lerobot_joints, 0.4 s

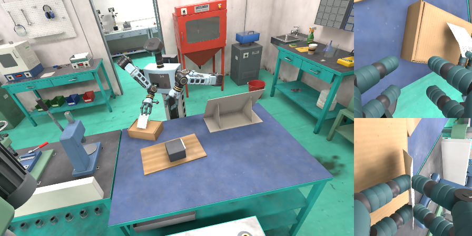R joints 138 -3 -127 126 -124 69 -41, 463 7 152, 87 2 -50, 50 1 87, 0, tips 19 -7 129, 19 5 128, -19 6 129, -19 -6 128. L joints 83 82 -61 130 -75 74 -25, 418 210 219, 34 -43 -84, 18 -84 51, 29, tips 18 23 131, 19 -23 131, -19 -22 131, -19 23 130. Torso joints 672. Base. Camera 1442 748 936, -73 -35 -58, -34 93 -13
{"right_j1.pos": 138.2, "right_j2.pos": -2.9, "right_j3.pos": -127.0, "right_j4.pos": 126.4, "right_j5.pos": -123.9, "right_j6.pos": 69.3, "right_j7.pos": -41.1, "right_grip.pos": 0, "right_thumb_x.pos": 18.8, "right_thumb_y.pos": -7.3, "right_thumb_z.pos": 128.5, "right_index_x.pos": 18.6, "right_index_y.pos": 4.6, "right_index_z.pos": 128.2, "right_middle_x.pos": -18.6, "right_middle_y.pos": 5.9, "right_middle_z.pos": 128.5, "right_ring_x.pos": -18.6, "right_ring_y.pos": -5.8, "right_ring_z.pos": 128.4, "left_j1.pos": 83.4, "left_j2.pos": 82.3, "left_j3.pos": -61.4, "left_j4.pos": 130.0, "left_j5.pos": -75.0, "left_j6.pos": 74.1, "left_j7.pos": -24.6, "left_grip.pos": 26, "left_thumb_x.pos": 18.4, "left_thumb_y.pos": 22.9, "left_thumb_z.pos": 130.9, "left_index_x.pos": 18.6, "left_index_y.pos": -22.6, "left_index_z.pos": 130.7, "left_middle_x.pos": -18.6, "left_middle_y.pos": -22.0, "left_middle_z.pos": 130.7, "left_ring_x.pos": -18.6, "left_ring_y.pos": 23.3, "left_ring_z.pos": 130.4, "t1.pos": 672.5, "forward.pos": 0.0, "left.pos": 0.0, "turn_left.pos": 0.0}

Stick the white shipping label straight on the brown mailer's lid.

{"right_j1.pos": 138.1, "right_j2.pos": -3.0, "right_j3.pos": -127.0, "right_j4.pos": 126.5, "right_j5.pos": -124.0, "right_j6.pos": 69.4, "right_j7.pos": -40.9, "right_grip.pos": 0, "right_thumb_x.pos": 18.8, "right_thumb_y.pos": -1.6, "right_thumb_z.pos": 125.9, "right_index_x.pos": 18.6, "right_index_y.pos": -4.8, "right_index_z.pos": 123.7, "right_middle_x.pos": -18.6, "right_middle_y.pos": -5.3, "right_middle_z.pos": 123.1, "right_ring_x.pos": -18.6, "right_ring_y.pos": 6.0, "right_ring_z.pos": 122.4, "left_j1.pos": 92.0, "left_j2.pos": 46.9, "left_j3.pos": -71.1, "left_j4.pos": 110.8, "left_j5.pos": -89.2, "left_j6.pos": 88.7, "left_j7.pos": -16.7, "left_grip.pos": 26, "left_thumb_x.pos": 18.4, "left_thumb_y.pos": 23.0, "left_thumb_z.pos": 131.3, "left_index_x.pos": 18.6, "left_index_y.pos": -22.4, "left_index_z.pos": 131.3, "left_middle_x.pos": -18.6, "left_middle_y.pos": -22.4, "left_middle_z.pos": 131.3, "left_ring_x.pos": -18.6, "left_ring_y.pos": 22.0, "left_ring_z.pos": 130.7, "t1.pos": 673.4, "forward.pos": 0.1, "left.pos": -0.1, "turn_left.pos": 0.0}
